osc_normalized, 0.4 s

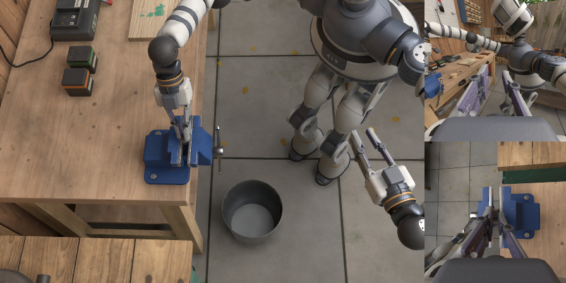R 593 -78 1015, 23 39 -89, 70 -70 -12, 9. L 336 271 1110, -42 -90 -6, -91 42 -1, 27. Camera 839 434 2064, -24 -37 -90, -74 67 -8

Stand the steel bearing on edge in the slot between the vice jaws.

[-0.014, 0.009, -0.019, 0.000, 0.000, 0.000, 1.00, 0.000, 0.000, 0.000, 0.000, 0.000, 0.000, 0.54]
